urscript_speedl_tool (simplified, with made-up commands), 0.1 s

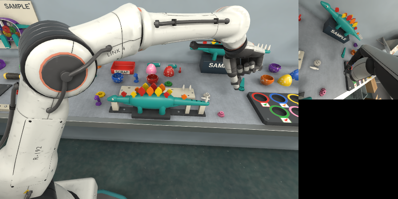R 344 385 549, 28 95 -15, 61 -6 79, 0, tips 21 56 176, 24 74 178, 9 62 97, -14 59 86, -30 57 78. Base. Camera 491, 0 65 76, 100 -1 0

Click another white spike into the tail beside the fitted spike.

speedl(in_tool([0.064, -0.033, 0.001, 0.33, 0.19, 0.97]), a=5)
rq_move(255)
set_thumb([0.000, 0.000, 0.000])
set_index([0.000, 0.000, 0.000])
set_middle([0.000, 0.000, 0.000])
set_ring([0.000, 0.000, 0.000])
set_little([0.000, 0.000, 0.000])
set_base([0.000, 0.000, 0.00])
